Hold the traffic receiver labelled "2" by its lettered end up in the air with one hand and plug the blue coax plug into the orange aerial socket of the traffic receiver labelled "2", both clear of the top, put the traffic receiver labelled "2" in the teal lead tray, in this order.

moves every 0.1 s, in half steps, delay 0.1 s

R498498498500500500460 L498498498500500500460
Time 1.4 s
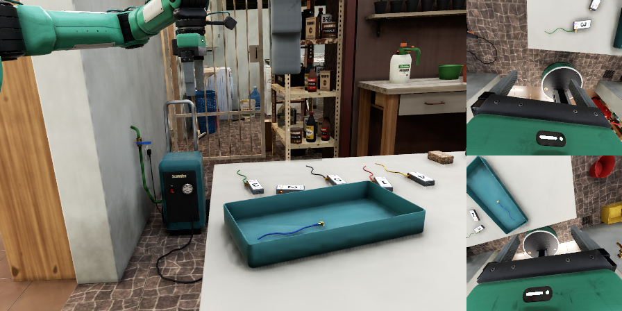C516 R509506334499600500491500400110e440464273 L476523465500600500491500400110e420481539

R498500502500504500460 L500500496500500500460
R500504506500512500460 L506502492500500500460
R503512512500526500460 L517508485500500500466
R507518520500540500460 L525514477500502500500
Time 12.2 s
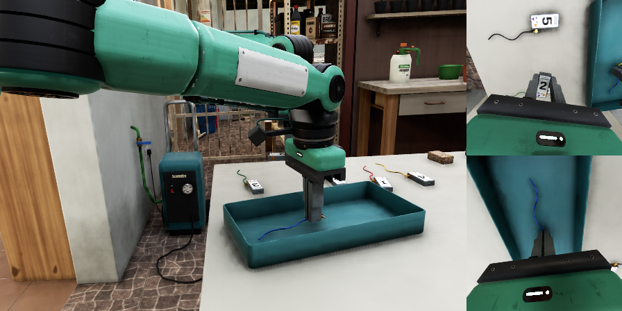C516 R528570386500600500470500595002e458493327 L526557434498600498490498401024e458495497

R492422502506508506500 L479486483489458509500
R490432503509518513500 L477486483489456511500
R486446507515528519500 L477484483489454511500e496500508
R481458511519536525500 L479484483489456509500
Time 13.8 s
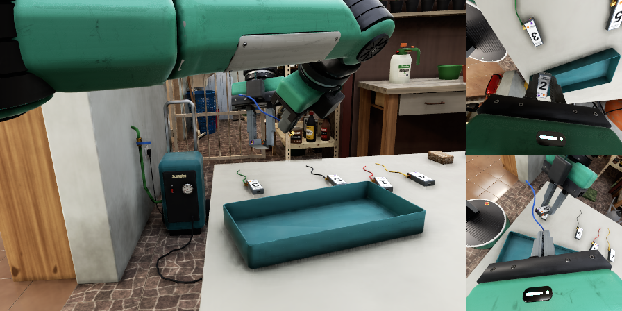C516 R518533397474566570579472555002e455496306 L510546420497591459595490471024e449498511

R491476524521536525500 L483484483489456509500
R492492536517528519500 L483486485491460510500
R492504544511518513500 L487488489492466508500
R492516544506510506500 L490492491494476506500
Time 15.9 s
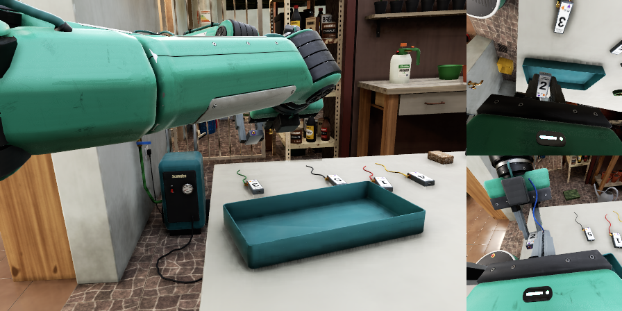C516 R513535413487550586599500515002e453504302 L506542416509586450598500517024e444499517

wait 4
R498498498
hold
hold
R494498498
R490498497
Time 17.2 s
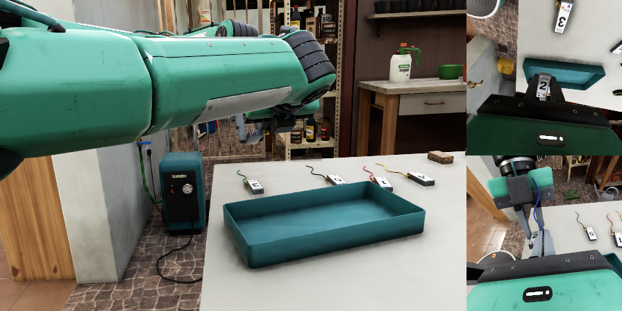C516 R512535412487549586599500515002e452504300 L506542416508586450598500517024e444499517

hold
hold
R494498498500498502500
hold
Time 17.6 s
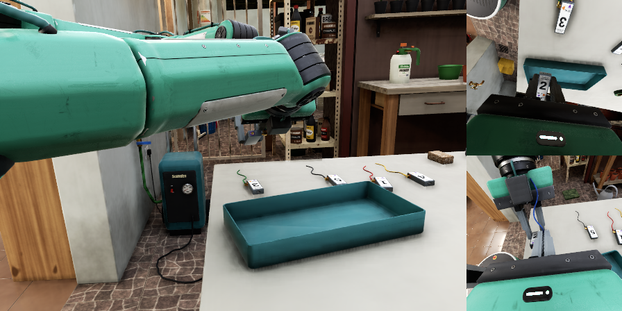C516 R511535412488549586599502512002e452504298 L505542415508586450599501517024e444499517

R494498500
R492498500500500502500
R486500497500502506500 L500496500
R482500497498504508500
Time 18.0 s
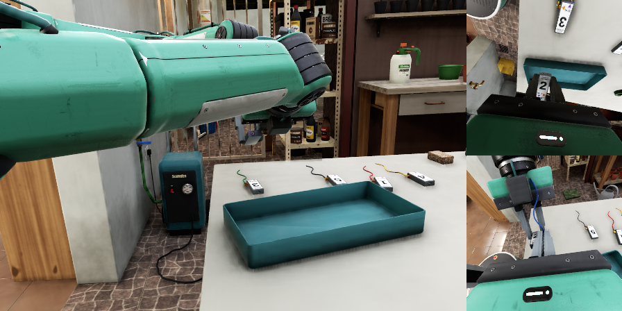C516 R511535412488549586599502512002e452504298 L505542415508586450599501516024e444499517

R482500497498502508500
hold
hold
R490502499500498502500
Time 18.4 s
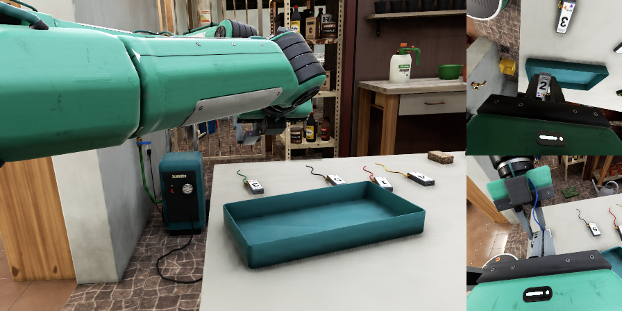C516 R510535412489550586599506509002e451504297 L505542415507586450599501515024e444499517

hold
hold
R482500497500502508500
R476502497497504512500
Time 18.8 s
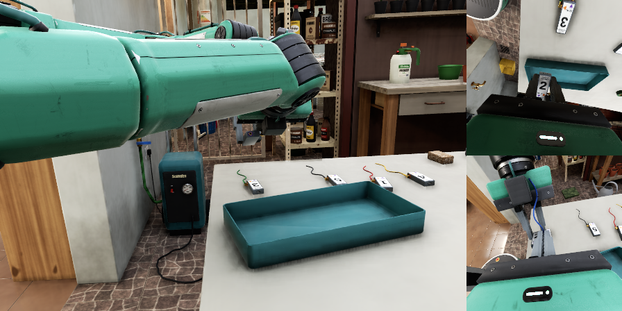C516 R510536412490549586599506509002e451504297 L505542415507586450599501515024e444499517

R476502497
hold
hold
hold
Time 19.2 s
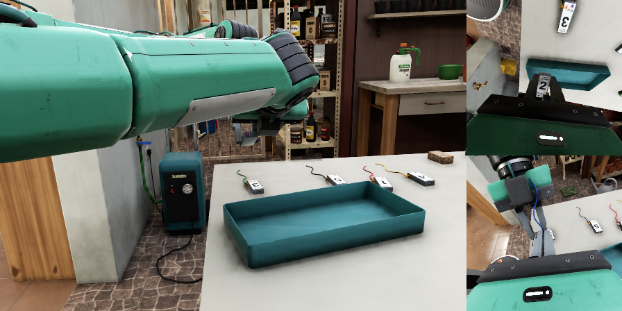C516 R508536411491550586599509506002e451503295 L504542415506587450599501514024e444500517

hold
R492498502500492500500
R500496502500488494500
R506494502503488490500
R506494502503492490500
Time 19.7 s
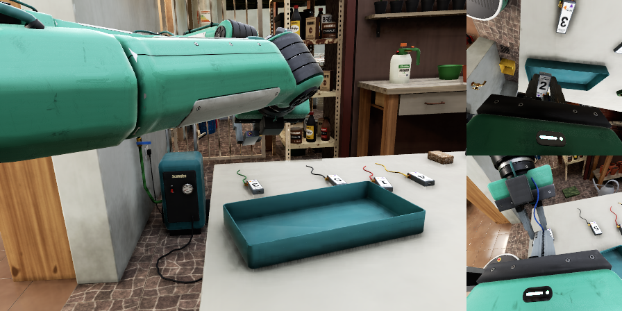C516 R509535412488550586599506510002e451504297 L505542415507586450599501516024e444499517

R506494500500494492500
R504494498500496494500
hold
R502496498 L494500498502502500500
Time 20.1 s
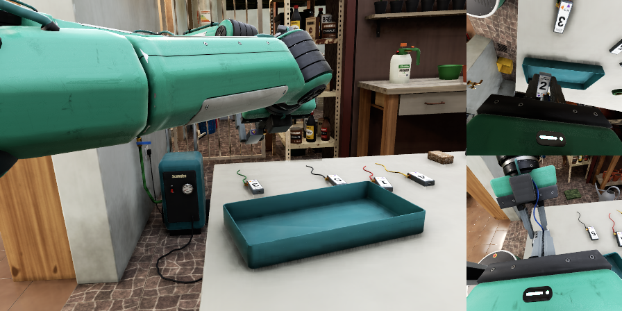C516 R511535412486550586599500515002e452504299 L506542416509586450598500518024e444499517

hold
L494500498
R498498498500500500500
hold
hold
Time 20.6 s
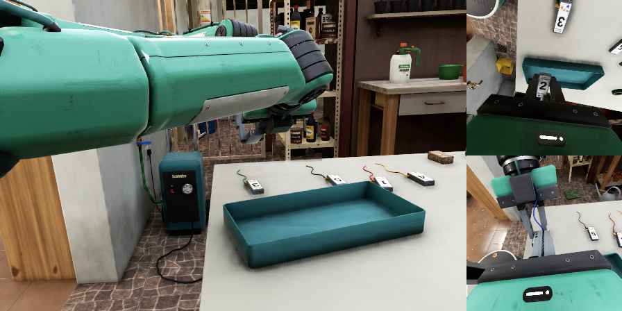C516 R511535412486550586599501516002e452504299 L506542416509586451598500518024e444499517

hold
R498498498500500500500
hold
hold
hold
R498496498500500498522
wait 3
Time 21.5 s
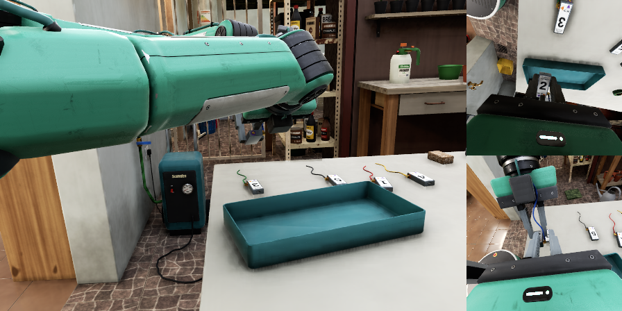C516 R511535412486550585599500516024e452504299 L506542416509587451599500517024e444499517

hold
R498494494
R503488486502502498500
R506478468
R505470450
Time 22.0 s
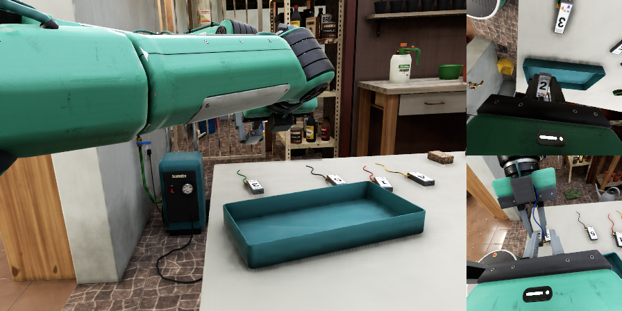C516 R511534411487550586599500516024e452504298 L506542416509587451599500517024e444499517

R496460432 L498500492502500500500
R484454415 L501502484506500500500
R473446402 L506506468516500503500
R460442394 L511512450524500503500
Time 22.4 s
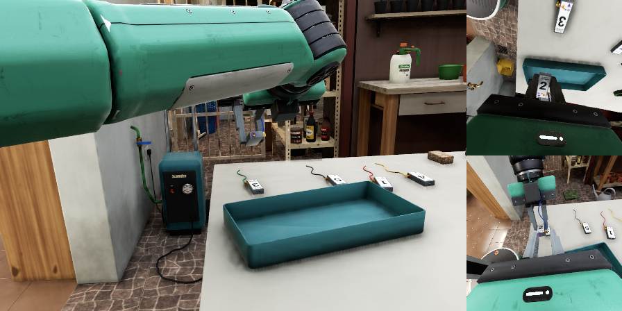C516 R511526397487549586599499515024e448500287 L506543414508587452599500517024e446499515

R452440389 L513516435530498504500
R448440389 L516520427536498506500
R449444397 L516522425538500506500
R453450407 L516522425538500506500e555478365
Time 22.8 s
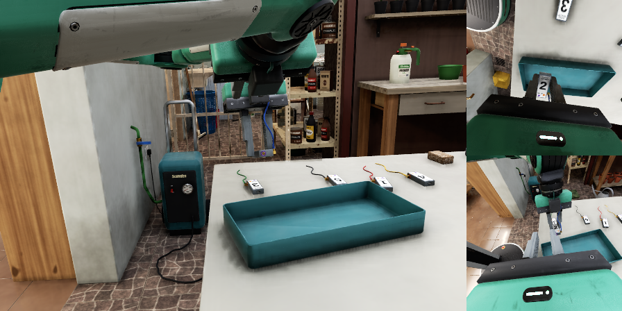C516 R501514374488549586599499515024e437494267 L509547401504596472598501518024e458496496

R464462432 L513526437532498504500e540484378
R476474457 L511530450524500503500e525496399
R487486481 L507538472516500501500
R494494496 L503538488508500500500
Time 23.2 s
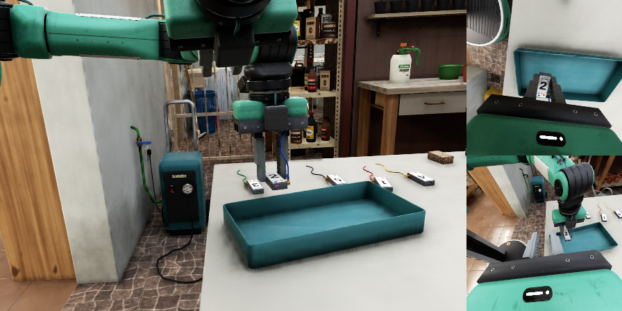C516 R494506358488549586599499515024e427491255 L513553387500600496598500518024e467493471

L500532498
R498498504 L498520502
L498510502
hold
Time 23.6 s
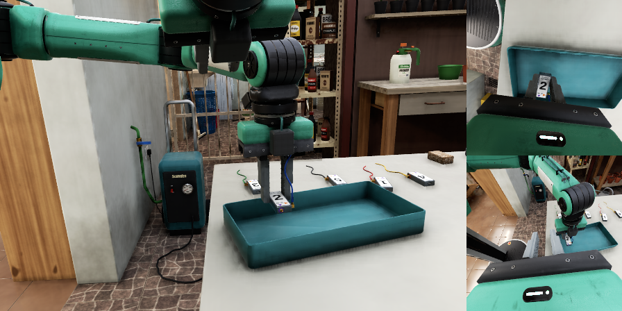C516 R494505357487549586599499515024e426491255 L513560385500600500598500518024e467496466

hold
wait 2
R498498502
R498498504 L498498504
R498498506 L498498506
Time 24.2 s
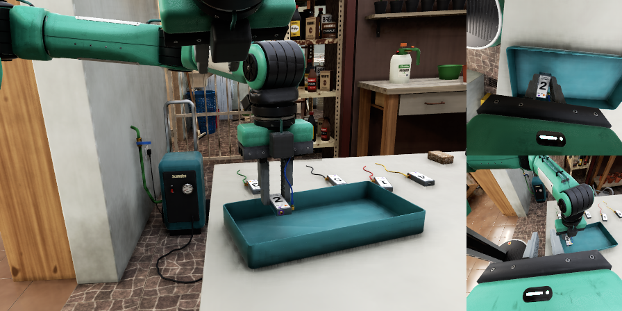C516 R494505357487549586599499515024e426491255 L513561385500600500598500518024e467497466

R498498506
hold
hold
L498508500
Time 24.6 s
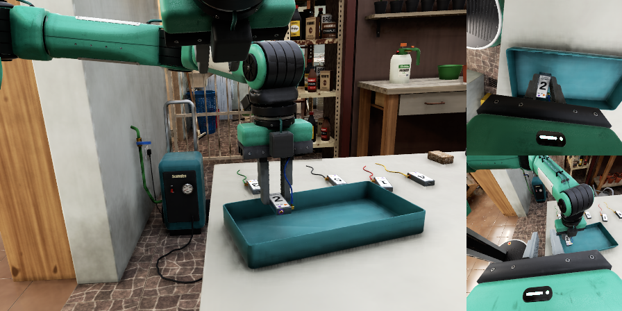C516 R494505358487549586599499515024e427491255 L513561386500600500598500518024e467497467

L498518500
L498530500
L498538500498500500500
L498534502
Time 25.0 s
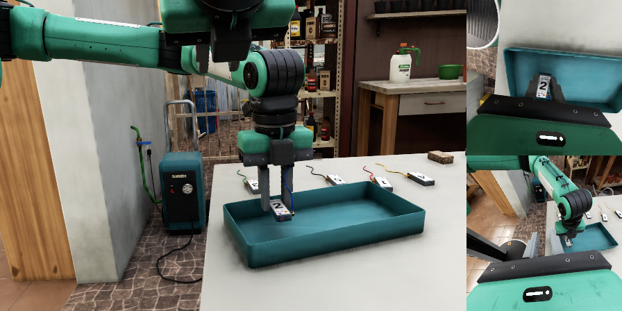C516 R494505358487549586599499515024e427491255 L513565385500600500598500518024e467499466

L498522502
L498510502
L498502502
hold
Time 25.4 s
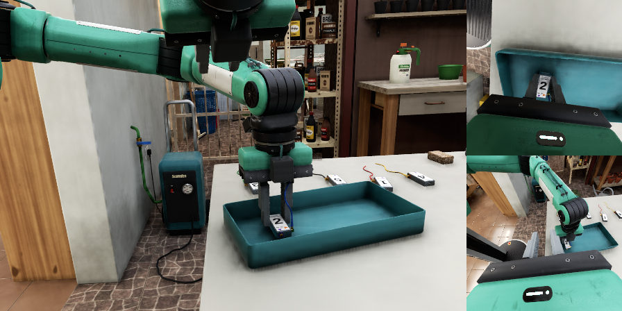C516 R494505358487549586599499515024e427491255 L513571385500600499598500518024e467502466

hold
L498500502
L498502502
L498506502500498500500e502498492
L498506502
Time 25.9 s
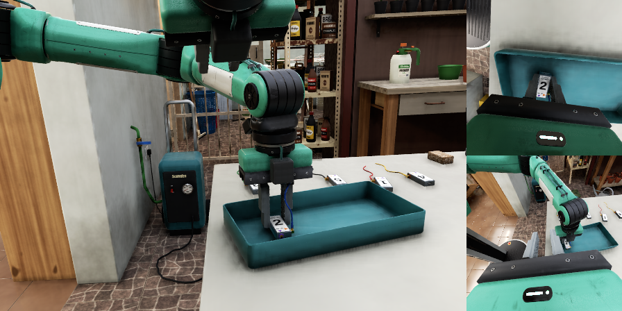C516 R494505358487549586599499515024e427491255 L513571385500600499598500518024e467503466

L500506502
L498506502
L498498502
hold
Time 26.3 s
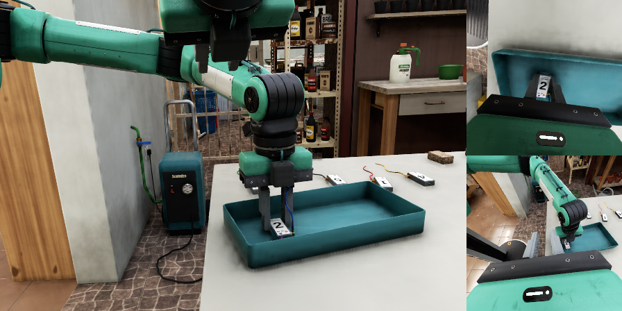C516 R493505358487549586599499515024e427491255 L513572385500600499598500519024e467502466

hold
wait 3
L498498502500500500518
hold
hold
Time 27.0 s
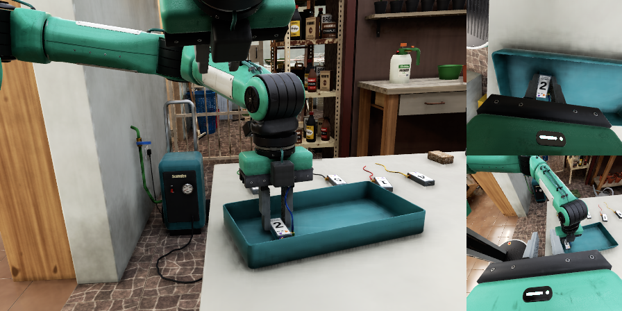C516 R494505358487549586599499515024e427491255 L513572385500600499598500519029e467502466

hold
hold
L498492502
L498486502
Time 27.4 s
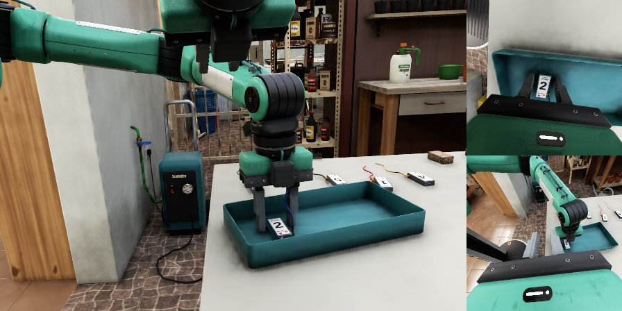C516 R494505358487549586599499515024e427491255 L513572385500600499598500519042e467502466

L498472504
L498460506
L495444512
L493432518
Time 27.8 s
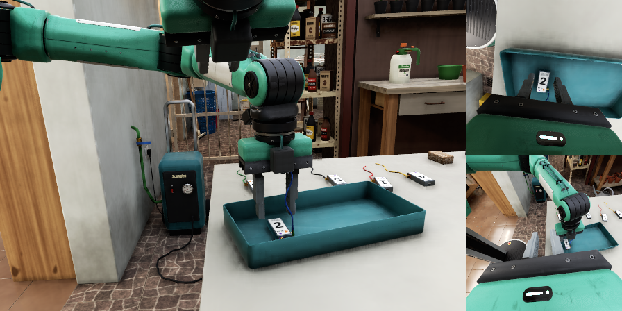C516 R494505358487549586599499515024e427491255 L513566386500600499598500519042e467500467

L493418526e501456526
L492412534
L492416536500500500500
L492426532
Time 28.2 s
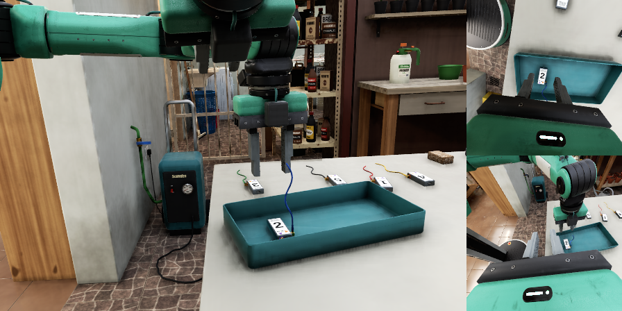C516 R494505358487549586599499515024e427491255 L512548392500600499598500519042e467491473

L495444524
L495464516
L495482510
hold
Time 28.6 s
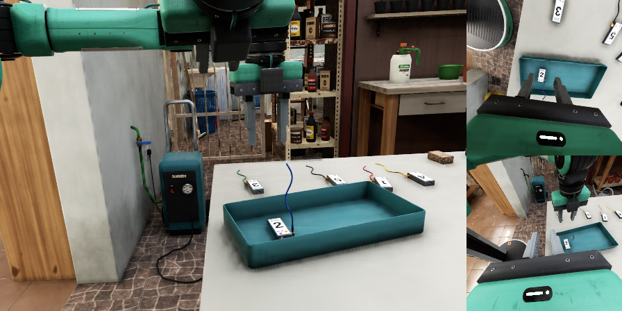C516 R494505358487549586599499515024e427491255 L511538396500600499598500519042e466486479

hold
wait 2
L498498500
L498500498
hold
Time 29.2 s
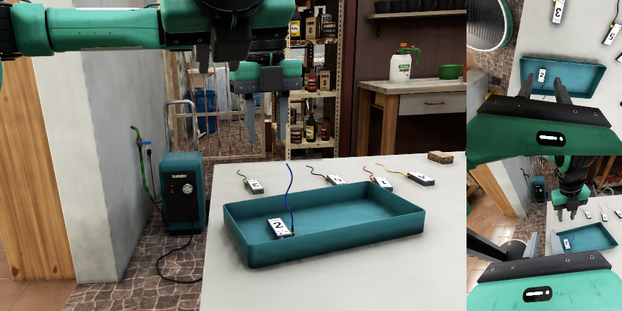C516 R494505358487549586599499515024e427491255 L511537396500600499598500519042e466485479

hold
hold
hold
hold
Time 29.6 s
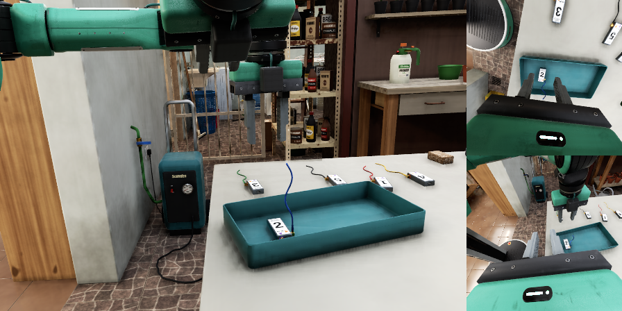C516 R494505358487549586599499515024e427491255 L511538396500600499598500519042e466486479

hold
hold
hold
hold
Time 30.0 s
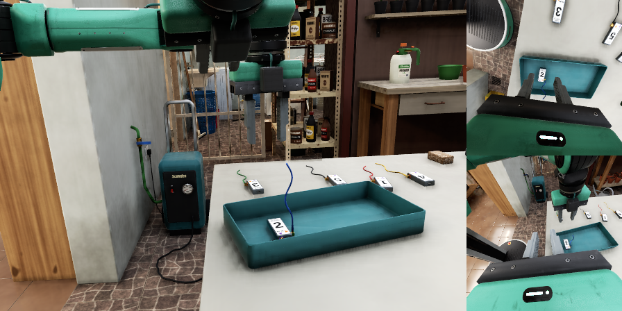C516 R494505358487549586599499515024e427491255 L511538396500600499598500519042e466486479

done
